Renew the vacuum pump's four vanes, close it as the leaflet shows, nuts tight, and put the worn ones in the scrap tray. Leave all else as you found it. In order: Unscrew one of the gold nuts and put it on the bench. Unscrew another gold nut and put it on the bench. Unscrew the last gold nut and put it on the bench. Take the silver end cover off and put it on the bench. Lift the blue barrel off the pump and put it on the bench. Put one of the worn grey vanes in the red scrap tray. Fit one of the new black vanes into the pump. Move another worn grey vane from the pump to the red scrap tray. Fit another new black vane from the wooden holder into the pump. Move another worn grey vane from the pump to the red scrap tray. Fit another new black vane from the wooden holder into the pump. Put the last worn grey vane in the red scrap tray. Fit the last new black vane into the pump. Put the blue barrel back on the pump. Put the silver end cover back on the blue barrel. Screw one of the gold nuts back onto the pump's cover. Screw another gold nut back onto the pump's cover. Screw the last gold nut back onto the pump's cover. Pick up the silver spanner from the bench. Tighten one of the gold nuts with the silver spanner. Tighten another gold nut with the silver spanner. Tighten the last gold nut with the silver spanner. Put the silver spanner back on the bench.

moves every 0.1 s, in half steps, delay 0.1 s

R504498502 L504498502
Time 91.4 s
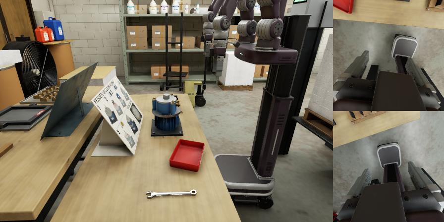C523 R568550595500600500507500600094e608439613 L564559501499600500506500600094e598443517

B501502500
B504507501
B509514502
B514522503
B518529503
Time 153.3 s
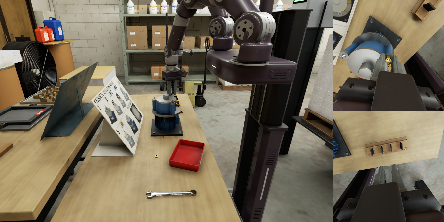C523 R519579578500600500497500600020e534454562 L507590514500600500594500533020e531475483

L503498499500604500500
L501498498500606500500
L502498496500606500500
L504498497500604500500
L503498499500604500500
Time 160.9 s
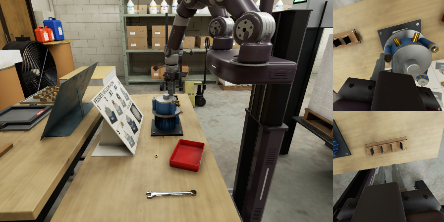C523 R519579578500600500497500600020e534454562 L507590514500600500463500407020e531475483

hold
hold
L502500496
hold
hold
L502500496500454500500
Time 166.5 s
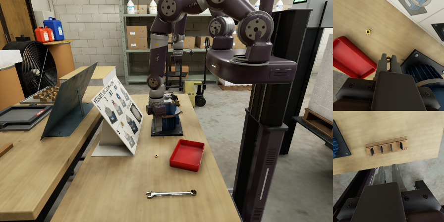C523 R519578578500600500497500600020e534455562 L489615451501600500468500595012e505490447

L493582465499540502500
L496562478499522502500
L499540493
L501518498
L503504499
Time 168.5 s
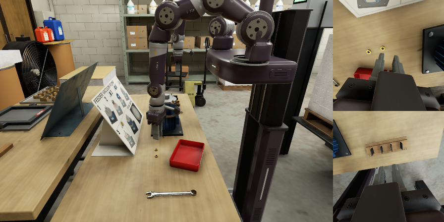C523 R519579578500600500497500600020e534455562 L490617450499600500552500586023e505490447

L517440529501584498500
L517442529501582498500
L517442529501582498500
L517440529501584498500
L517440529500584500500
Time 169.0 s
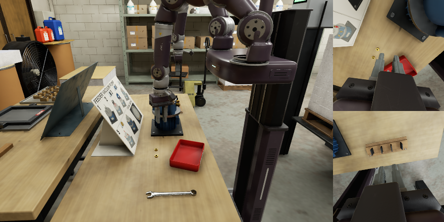C523 R519579578500600500497500600020e534455562 L494601458499600500597500524023e512474453

L517440529500584500500
L516440531501584498500
L519446532501584498500
L520454535501584498500
L523466543501584498500
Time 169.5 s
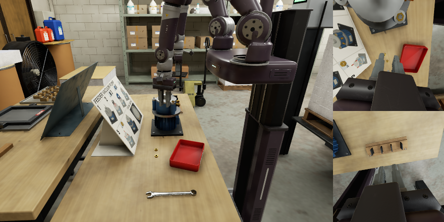C523 R519579578500600500497500600020e534455562 L498586466499600500589501454023e519463456

L527480549500584500500
L531490554500582500500
L532496557501580498500
L527502549501570498500
L521508538503556499500
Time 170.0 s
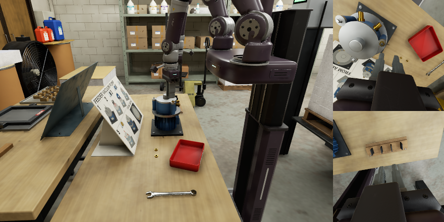C523 R519579578500600500497500600020e534455562 L505581480500600499529500404023e527460464

L514516521503532499500
L506522505
hold
L501504498
hold
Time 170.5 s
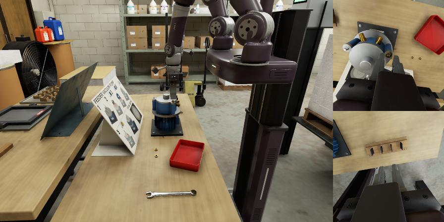C523 R519579578500600500497500600020e534455562 L508585486500600500503500400023e528463469

hold
Re507504495 L503510499500498500500
L503522499500496500500
L503522499
L501518498
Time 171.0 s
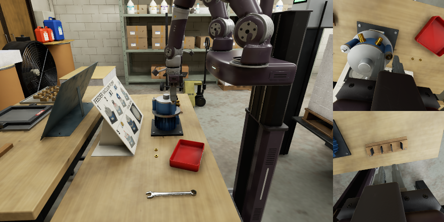C523 R519579578500600500497500600020e535455561 L508588486500600500505500400023e527466469

hold
L504502497
hold
L503498499500500500477
L501498498
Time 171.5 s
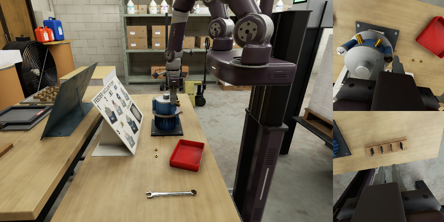C523 R519579578500600500497500600020e535455561 L508591486500600500505500400023e526468470

hold
hold
hold
hold
L501498498499454502500
L501498498499406502500
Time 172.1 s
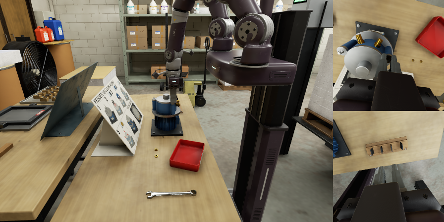C523 R519579578500600500497500600020e535455561 L508591486501600500510500400012e526468470

L501498498499392502500
L501498498499392502500
L502498496500392500500
L502498496500392500500
L502498496499392502500
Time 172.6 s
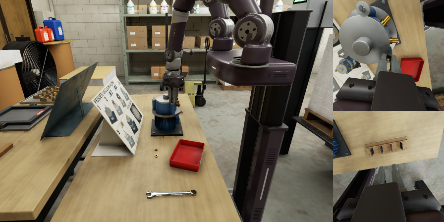C523 R519579578500600500497500600020e535455561 L508591486500600500590500457012e526468470

L502498496497392501500
L504498497498390499500
L504498496500390500500
L504498496500392500500
L504498496500392500500
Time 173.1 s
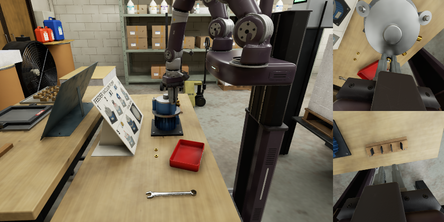C523 R519579578500600500497500600020e535455561 L507591486500600500582500557012e527468470

L506498496500392500500
L506498496498390499500
L505498498498390499500
L505498498500392500500
L505498498500392500500
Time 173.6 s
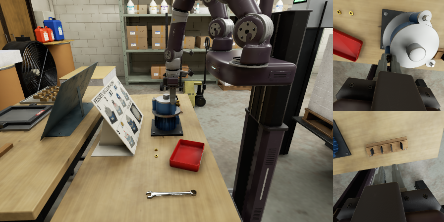C523 R519579578500600500497500600020e535455561 L507591486500600500493500600012e526468470

L507498499500392500500
L507498499500390500500
L506498501500390500500
L504498500500392500500
L504498500500392500500
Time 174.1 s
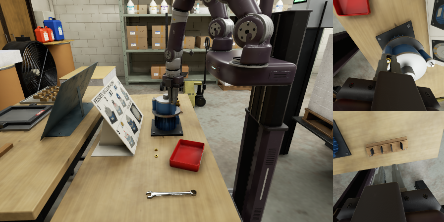C523 R519579578500600500497500600020e535455561 L507591486500600500410500544012e527468470

L504498500500392500500
L504498502500398500510
L504498502500438500508
L503498499500478500500
hold
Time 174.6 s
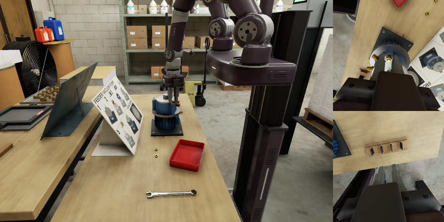C523 R519579578500600500497500600020e535455561 L508591486500600500406500466020e526468470

L501500498500508500500
L503500499502546501500
L503498499502586501500
L501498498500602500500
L502498496501604498500
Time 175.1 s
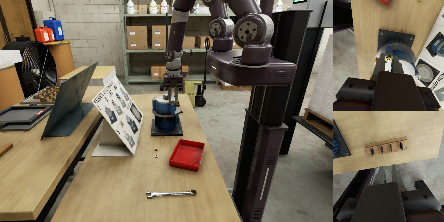C523 R519579578500600500497500600020e535455561 L508591486500600500402500519020e527468470

L504498497501606498500
L503498499500606500500
L501498498502604501500
L501498498501604498500
L501500498501604498500
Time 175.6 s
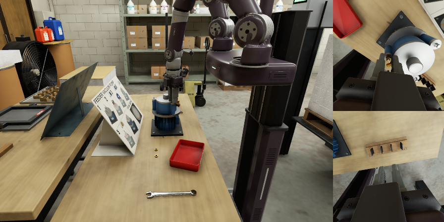C523 R519579578500600500497500600020e535455561 L508591486500600500464500593020e527468470

L503500499500606500500
L504498497502606501500
L504498497500604500500
L502498496500604500500
L501498498501606498500
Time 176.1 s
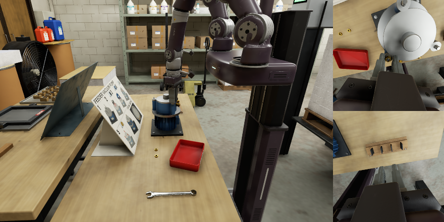C523 R519579578500600500497500600020e535455561 L508591486500600500560500580020e527468470

L501498498501606498500
L501500498500604500500
L503500499502604501500
L503498499502604501500
L502498496500606500500
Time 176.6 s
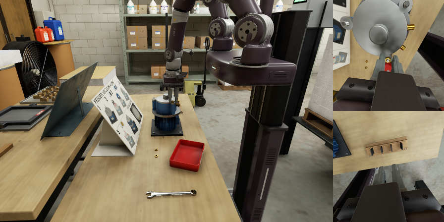C523 R519579578500600500497500600020e535455561 L508591486500600500600500503020e527468470

L502498496500606500500
L501498498500604500500
L503498499500604500500
L503498499503606499500
L501498498503606499500
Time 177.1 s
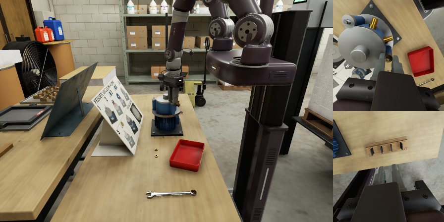C523 R519579578500600500497500600020e535455561 L508591486500600500555500417020e527468470

L501500498500604500500
L504500497500596500500
L504498497502560501500
L501498498502520501500
hold
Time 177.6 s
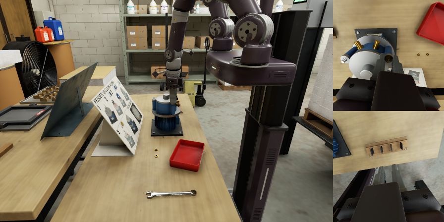C523 R519579578500600500497500600020e535455561 L508591486500600500482500402020e527468470

L501498498500500500480
hold
L503498499
hold
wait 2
L503498499500454500500
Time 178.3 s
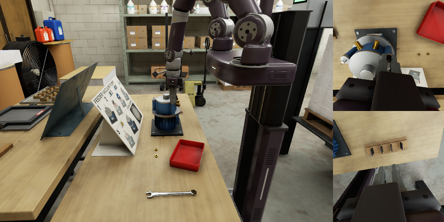C523 R519579578500600500497500600020e535455561 L508591486500600500481500402012e527468470

L503498499500410500500
L503498499500396500500
L503498499500396500500
L503498499499396502500
L503498499498394499500
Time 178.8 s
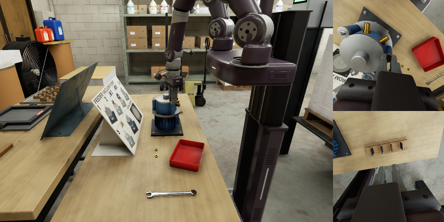C523 R519579578500600500497500600020e535455561 L508591486500600500552500415012e527468470

L503498499500394500500
L504498497500396500500
L504498497500396500500
L504498497500394500500
L504498497498394499500
